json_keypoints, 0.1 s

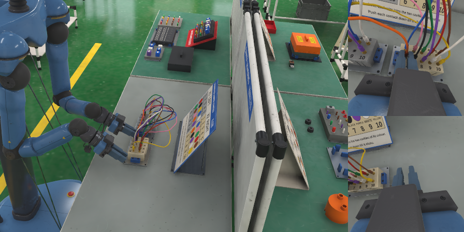R 486 -208 117, 82 0 -58, 0 -100 -1, 15. L 493 14 77, 89 0 -46, 0 -100 0, 9. Base. Camera 775 -1437 1189, -6 83 -56, 99 11 6
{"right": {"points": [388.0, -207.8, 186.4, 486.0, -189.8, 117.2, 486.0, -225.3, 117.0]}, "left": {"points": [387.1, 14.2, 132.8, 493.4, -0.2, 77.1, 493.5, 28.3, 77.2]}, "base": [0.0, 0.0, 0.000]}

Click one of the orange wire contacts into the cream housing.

{"right": {"points": [388.4, -207.8, 186.3, 486.4, -189.9, 117.1, 486.3, -225.4, 116.9]}, "left": {"points": [388.5, 14.0, 121.0, 493.6, 3.8, 63.1, 493.6, 24.2, 63.2]}, "base": [0.0, -0.2, 0.000]}
